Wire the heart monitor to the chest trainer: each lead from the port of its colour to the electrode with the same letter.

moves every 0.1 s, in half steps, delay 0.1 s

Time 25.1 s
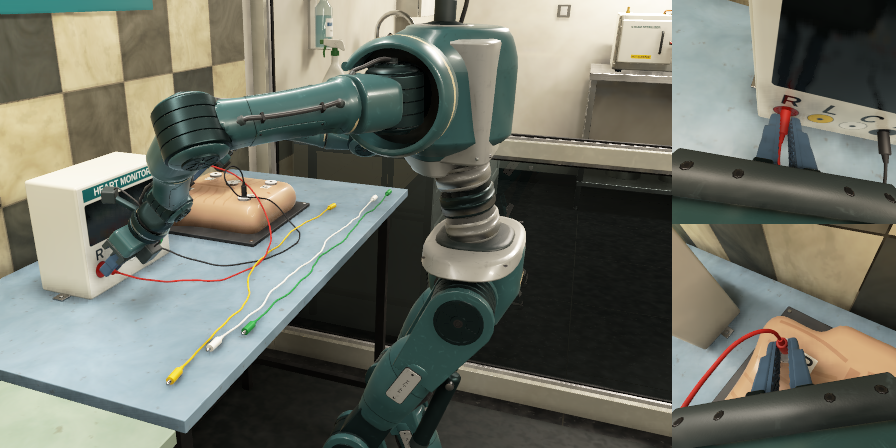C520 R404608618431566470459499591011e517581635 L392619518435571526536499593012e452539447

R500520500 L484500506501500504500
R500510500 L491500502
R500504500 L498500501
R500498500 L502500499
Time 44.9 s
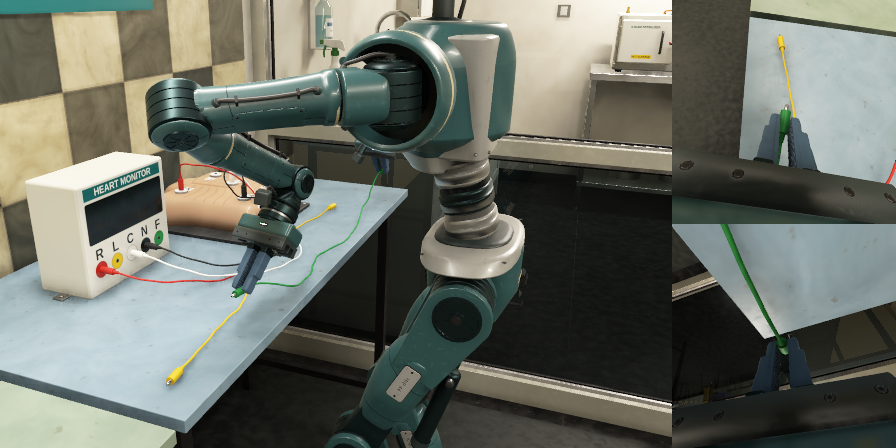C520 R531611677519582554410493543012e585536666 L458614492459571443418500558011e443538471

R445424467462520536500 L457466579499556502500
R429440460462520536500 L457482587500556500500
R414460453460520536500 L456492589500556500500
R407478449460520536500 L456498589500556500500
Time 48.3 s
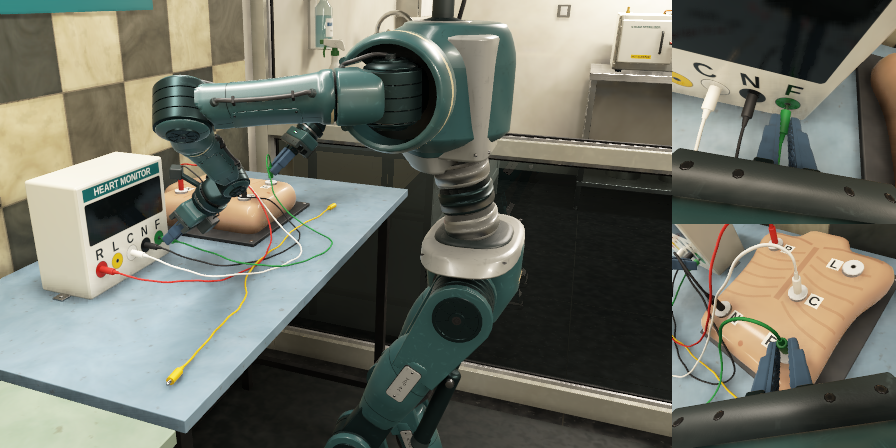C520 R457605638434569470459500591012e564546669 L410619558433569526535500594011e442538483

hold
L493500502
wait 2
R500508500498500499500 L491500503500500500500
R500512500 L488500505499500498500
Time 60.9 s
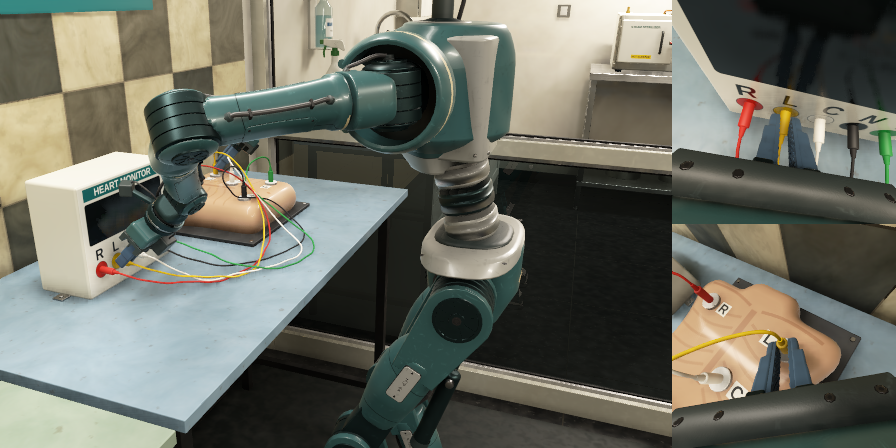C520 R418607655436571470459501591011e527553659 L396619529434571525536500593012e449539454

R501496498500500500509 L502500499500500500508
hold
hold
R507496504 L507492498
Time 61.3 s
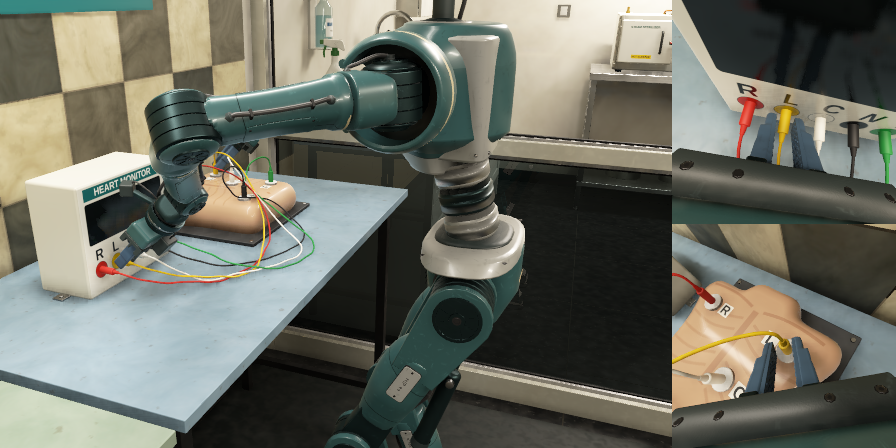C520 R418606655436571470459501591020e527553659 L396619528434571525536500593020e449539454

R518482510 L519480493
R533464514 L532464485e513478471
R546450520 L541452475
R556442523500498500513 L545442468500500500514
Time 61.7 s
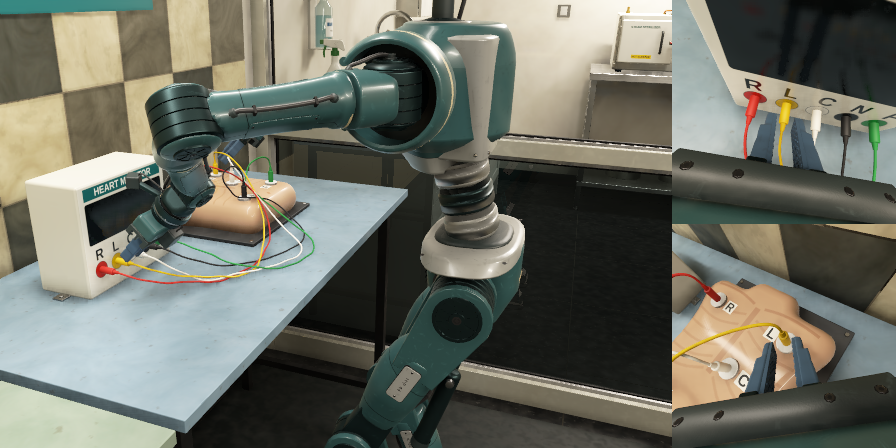C520 R423601657436571471459501591020e531550662 L401613526434571525536500593020e450537451

R560436522 L548438460
R563436521498500499528 L543436455500500500530
R561440520 L538440451
R551448518500500500513 L530448457500500500515e556500438
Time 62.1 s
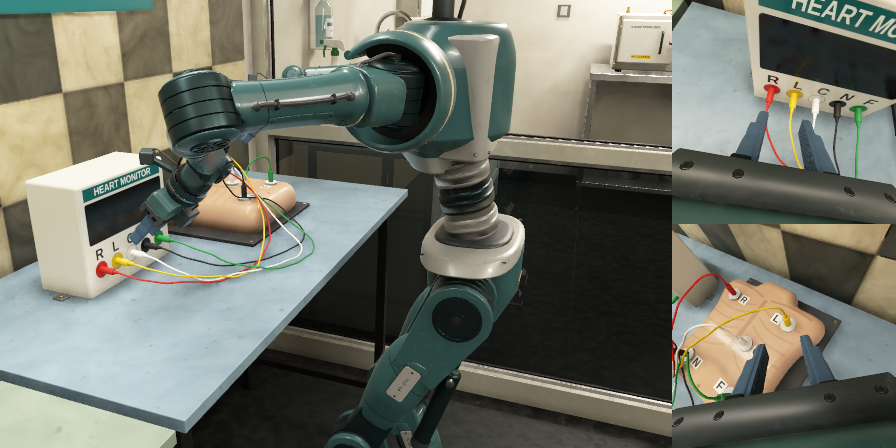C520 R437588662436571470459501591044e545544667 L411600517434570526536500593043e458531438

R540460512e539478510 L521460465e546504453
R525474508 L513476477
L505490491
hold
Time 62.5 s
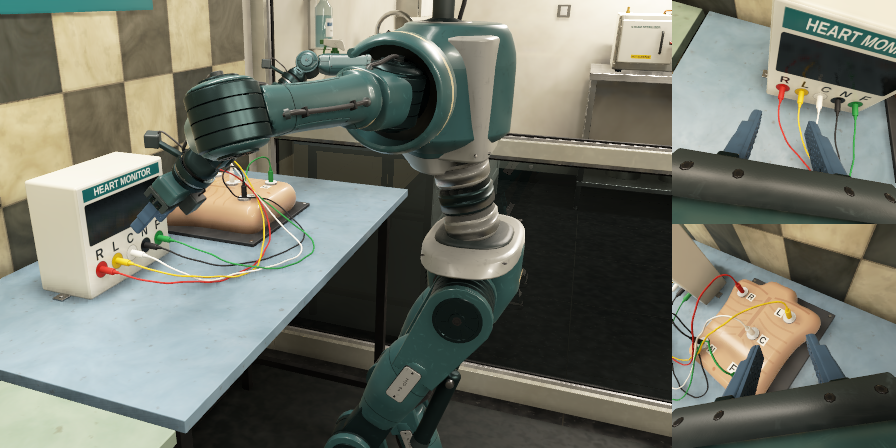C520 R444580665435570471459501591053e554540669 L415592510434570526536500593053e468531427

hold
R500500500
hold
hold
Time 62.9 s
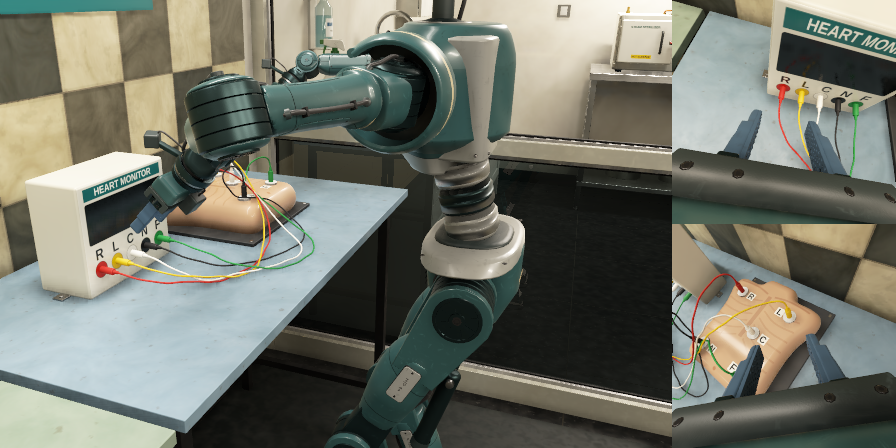C520 R444580665436571470459501591053e554540669 L415593510434570526536500593053e469531427

hold
hold
hold
hold
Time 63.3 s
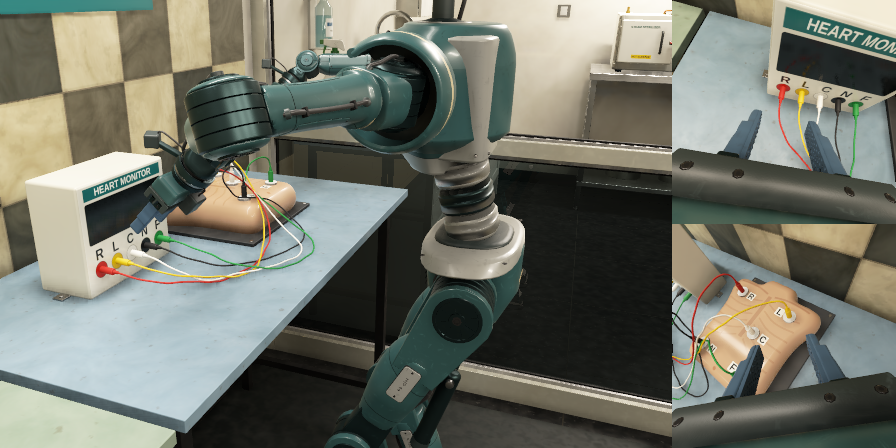C520 R444580665436571470459501591053e554540669 L415593510434570525536500593053e469531427

hold
hold
hold
hold
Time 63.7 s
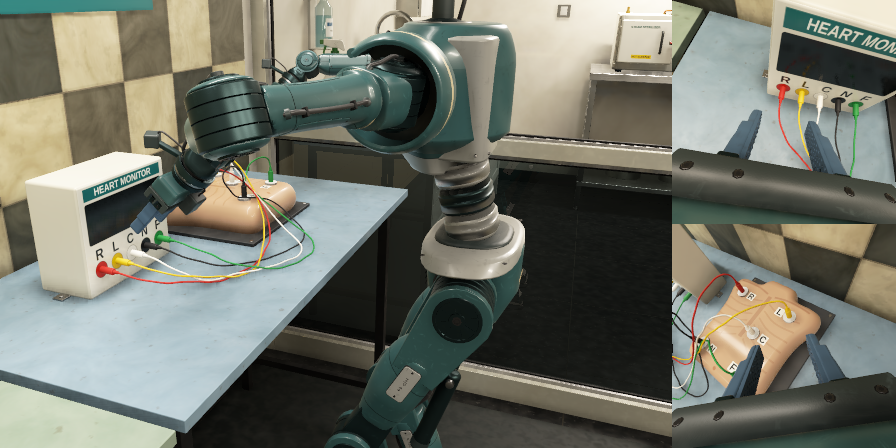C520 R444580665436571470459501591053e554540669 L415593510434570525536500593053e469531427

done
